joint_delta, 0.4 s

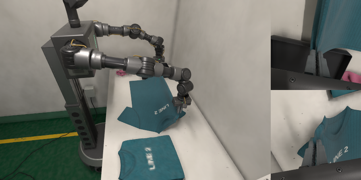R joints 82 10 -131 26 -62 33 27, 680 -318 157, -1 0 -100, -100 0 1, 5. L joints 86 12 -135 37 -55 32 -142, 677 310 158, 0 0 -100, -100 0 0, 4. Torso joints 893. Base. Camera 331 -957 875, 6 79 -61, 99 -10 -3

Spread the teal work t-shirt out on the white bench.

R491494485488512513506502 L489496499485503502496496 T539 B500500500
